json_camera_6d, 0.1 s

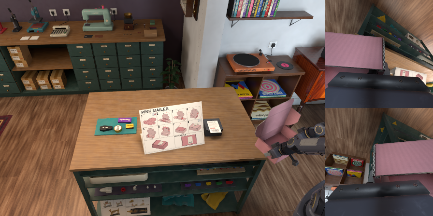R 817 195 1458, -25 37 89, -87 32 -38, 9. L 619 270 1369, -26 37 89, -86 33 -39, 9. Base. Camera 1249, 1 -75 -66
{"right": {"position": [0.817, 0.195, 1.458], "rotation": [0.430, 0.871, -0.238, -0.866, 0.324, -0.380], "gripper": 0.009}, "left": {"position": [0.619, 0.270, 1.369], "rotation": [0.432, 0.872, -0.229, -0.862, 0.326, -0.387], "gripper": 0.009}, "base": [0.000, 0.000, 0.000]}

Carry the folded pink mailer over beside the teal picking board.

{"right": {"position": [0.816, 0.194, 1.457], "rotation": [0.431, 0.872, -0.233, -0.865, 0.326, -0.383], "gripper": 0.008}, "left": {"position": [0.619, 0.270, 1.370], "rotation": [0.440, 0.869, -0.228, -0.859, 0.333, -0.390], "gripper": 0.008}, "base": [0.003, 0.052, -0.113]}
